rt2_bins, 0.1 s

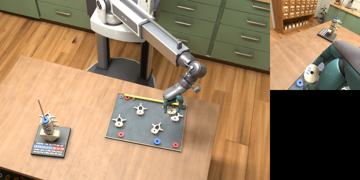R 649 498 249, 37 15 -92, 37 -93 0, 21, tips 15 17 122, 15 73 123, 7 32 71, -8 29 65, -17 31 57. Base. Camera 1570 564 1615, -58 -15 -80, -29 96 3

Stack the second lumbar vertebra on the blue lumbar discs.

0 131 120 144 127 128 127 240 128 128 128 128 128 128 128 128 128 128 128 128 128 128 128 128 128 128
